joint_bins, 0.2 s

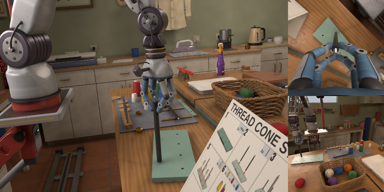R joints 23 27 125 0 28 -152, 621 -177 203, 1 0 -100, -63 78 -1, 10, tips 18 -13 146, 18 12 145, -18 5 143, -18 -6 143. Torso joints 523. Base. Camera 487 -947 458, 11 96 -27, 99 -14 -8

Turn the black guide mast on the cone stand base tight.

131 130 125 129 129 199 0 128 130 127 128 125 127 128 126 127 128 130 127 128 128 128 128
